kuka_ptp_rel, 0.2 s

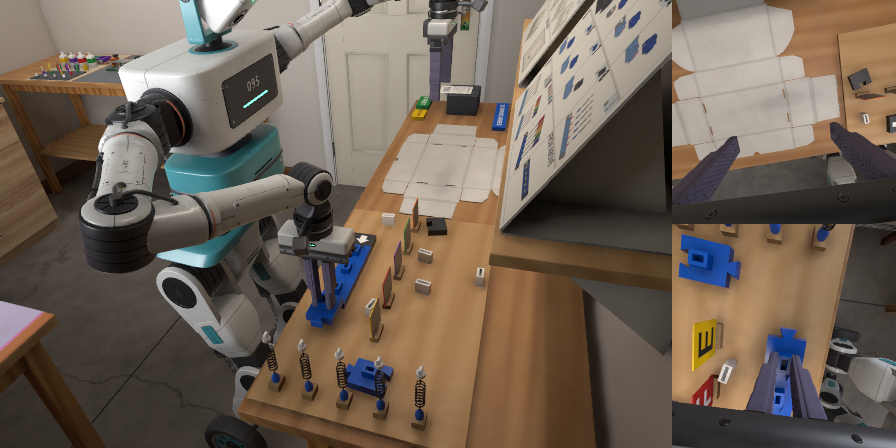R joints 89 57 -102 123 -97 80 -26, 370 -232 60, 0 0 -100, -100 -3 0, 17. L joints 122 58 -106 89 -73 102 -149, 466 362 284, 0 0 -100, 0 -100 0, 128. Torso joints 358. Base. Camera 692 -838 700, -35 75 -56, 93 37 -8

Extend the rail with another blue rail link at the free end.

R: PTP_REL {A1 -0.60, A2 -0.25, A3 -0.28, A4 -0.18, A5 -0.68, A6 -0.50, A7 0.21}
R: GRIP(0.2)
